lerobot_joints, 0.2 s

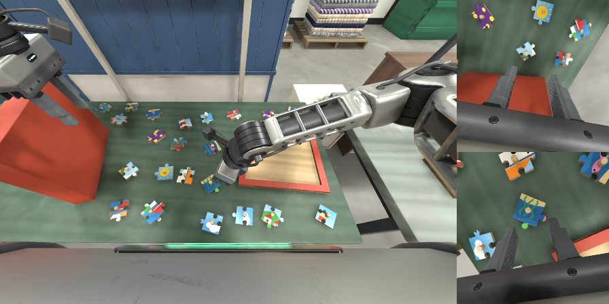R joints 80 23 -108 121 -122 58 36, 314 29 107, 12 36 -93, 94 -33 -1, 44. L joints 125 75 -112 116 -76 96 -43, 362 330 307, 0 -2 -100, -99 -12 0, 44. Torso joints 474. Base. Head 0 57. Camera 110 0 534, 55 0 -84, 0 -100 0
{"right_j1.pos": 80.1, "right_j2.pos": 23.5, "right_j3.pos": -107.7, "right_j4.pos": 121.0, "right_j5.pos": -122.2, "right_j6.pos": 57.7, "right_j7.pos": 35.9, "right_grip.pos": 40, "left_j1.pos": 125.3, "left_j2.pos": 75.1, "left_j3.pos": -112.0, "left_j4.pos": 116.5, "left_j5.pos": -75.9, "left_j6.pos": 96.2, "left_j7.pos": -42.6, "left_grip.pos": 40, "t1.pos": 473.9, "forward.pos": 0.0, "left.pos": 0.0, "turn_left.pos": 0.0, "pan.pos": 0.0, "tilt.pos": 56.9}

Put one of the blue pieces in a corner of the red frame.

{"right_j1.pos": 74.9, "right_j2.pos": 19.7, "right_j3.pos": -109.4, "right_j4.pos": 116.8, "right_j5.pos": -129.8, "right_j6.pos": 56.3, "right_j7.pos": 39.8, "right_grip.pos": 40, "left_j1.pos": 120.6, "left_j2.pos": 73.4, "left_j3.pos": -114.2, "left_j4.pos": 118.2, "left_j5.pos": -76.8, "left_j6.pos": 89.1, "left_j7.pos": -65.2, "left_grip.pos": 40, "t1.pos": 473.8, "forward.pos": -0.3, "left.pos": 0.0, "turn_left.pos": 0.0, "pan.pos": 0.1, "tilt.pos": 56.9}
